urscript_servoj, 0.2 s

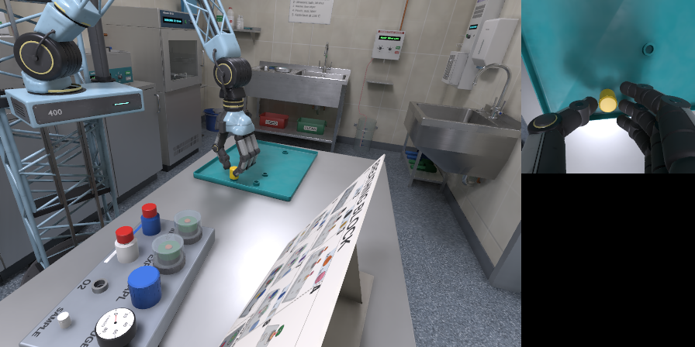R joints -42 37 -19 114 22 29 -3, 603 271 57, 5 1 -100, 98 17 5, 32, tips 0 -29 176, 30 26 178, 0 27 178, -30 26 178. Torso joints 551. Base. Camera 1180 -348 439, -55 72 -43, 77 63 6
servoj([-0.7375, 0.6502, -0.3343, 1.9966, 0.3909, 0.5068, -0.0438])
rq_move(201)
set_thumb([0.000, -0.029, 0.176])
set_index([0.030, 0.026, 0.178])
set_middle([0.000, 0.027, 0.178])
set_ring([-0.030, 0.026, 0.178])
set_torso([0.551])
set_base([0.000, 0.000, 0.0000])

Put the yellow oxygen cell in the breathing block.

servoj([-0.7333, 0.6548, -0.3273, 2.0029, 0.3951, 0.4935, -0.0474])
rq_move(238)
set_thumb([0.000, -0.021, 0.176])
set_index([0.030, 0.020, 0.178])
set_middle([0.000, 0.020, 0.178])
set_ring([-0.030, 0.020, 0.178])
set_base([0.000, 0.000, 0.0001])
